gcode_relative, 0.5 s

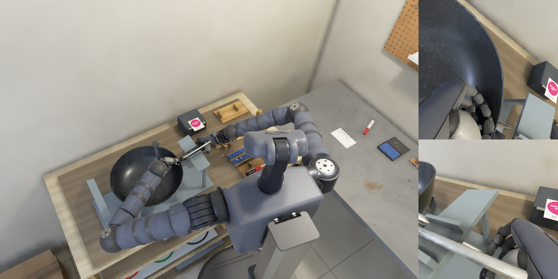R 526 89 104, -32 54 -78, 91 39 -10, 0, tips 18 40 105, 19 54 108, 7 45 63, -11 43 56, -22 42 51. L 485 206 177, 31 -82 -48, -55 -57 62, 0, tips 17 -34 106, 19 -54 107, 6 -45 63, -10 -43 56, -22 -42 51. Base. Camera -417 386 1478, 58 -22 -78, -33 -94 2

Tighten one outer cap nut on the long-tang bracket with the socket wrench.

T1 G91 G1 X1.8 Y0.8 Z0.3 A3.6 B-9.2 C-5.5 S0.0
T2 G91 G1 X-1.3 Y0.1 Z0.5 A-3.0 B10.9 C5.6 S4.7
T2 M100 (thumb) -0.2 1.4 -0.3
T2 M100 (index) -0.1 -2.6 -0.1
